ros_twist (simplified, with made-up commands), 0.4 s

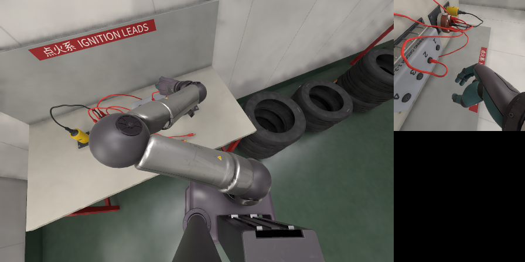R 518 287 276, 84 12 -53, -14 99 0, 29, tips 15 25 125, 24 69 125, 6 69 126, -10 40 66, -22 39 60. Base. Camera 3 155 837, 43 -1 -90, -2 -100 0

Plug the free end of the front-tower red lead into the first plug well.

twist: {linear: {x: -0.077, y: -0.014, z: -0.017}, angular: {x: -0.15, y: 0.40, z: 0.00}}
gripper: {position: 0.029}
thumb: {thumb_x: 0.000, thumb_y: 0.000, thumb_z: 0.000}
index: {index_x: 0.000, index_y: 0.000, index_z: 0.000}
middle: {middle_x: 0.000, middle_y: 0.000, middle_z: 0.000}
ring: {ring_x: 0.000, ring_y: 0.000, ring_z: 0.000}
little: {little_x: 0.000, little_y: 0.000, little_z: 0.000}
cmd_vel: {linear: {x: 0.000, y: -0.001}, angular: {z: 0.000}}
